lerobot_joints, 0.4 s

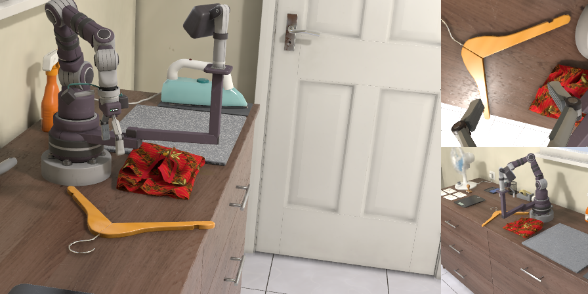R joints 10 -26 -115 107 35 55 -104, -190 -151 158, 5 -7 -100, 81 59 0, 84. Camera -1592 -588 703, 93 14 -34, 17 -98 6
{"j1.pos": 10.4, "j2.pos": -26.5, "j3.pos": -115.4, "j4.pos": 106.6, "j5.pos": 34.7, "j6.pos": 54.8, "j7.pos": -104.1, "grip.pos": 91}

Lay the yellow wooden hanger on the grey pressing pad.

{"j1.pos": -13.6, "j2.pos": -56.7, "j3.pos": -136.5, "j4.pos": 70.9, "j5.pos": 46.1, "j6.pos": 49.4, "j7.pos": -114.1, "grip.pos": 91}
